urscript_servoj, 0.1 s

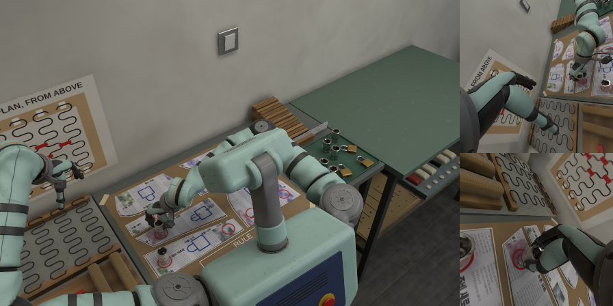R joints 118 26 -92 99 80 -69 97, 496 135 841, 0 0 -100, 83 56 0, 26, tips 13 19 104, 18 58 105, 3 58 105. L joints 104 102 -45 100 154 -106 29, 466 330 1141, 0 0 -100, -77 64 0, 81, tips 13 10 103, 18 -89 104, 3 -90 105. Torso joints 129. Base. Camera -291 334 1800, 65 -39 -65, -53 -84 -3
servoj([2.0544, 0.4472, -1.6024, 1.7267, 1.4035, -1.1962, 1.6951]) # right
rq_move(173) # right
set_thumb([0.013, 0.019, 0.104]) # right
set_index([0.018, 0.058, 0.105]) # right
set_middle([0.003, 0.058, 0.105]) # right
servoj([1.8236, 1.7785, -0.7866, 1.7396, 2.6850, -1.8531, 0.5142]) # left
rq_move(0) # left
set_thumb([0.013, 0.010, 0.103]) # left
set_index([0.018, -0.089, 0.104]) # left
set_middle([0.003, -0.090, 0.105]) # left
set_torso([0.129])
set_base([0.000, 0.000, 0.0000])

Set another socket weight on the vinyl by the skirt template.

servoj([2.0531, 0.4445, -1.6029, 1.7230, 1.4025, -1.1953, 1.6938]) # right
rq_move(165) # right
set_thumb([0.013, 0.018, 0.104]) # right
set_index([0.018, 0.059, 0.105]) # right
set_middle([0.003, 0.059, 0.105]) # right
set_base([0.000, 0.000, -0.0001])
